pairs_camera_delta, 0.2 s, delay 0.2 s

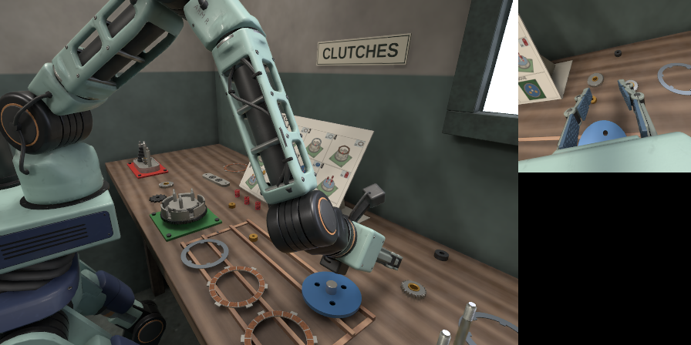R 224 153 542, 61 33 72, 67 26 -69, 61. Base. Camera 417, 0 -94 -35

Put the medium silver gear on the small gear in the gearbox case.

position x=+44 y=+36 z=-28 rotation rx=+0.4 ry=+6.8 rz=+2.1 | base forward=+0 left=+0 turn_left=+0.0
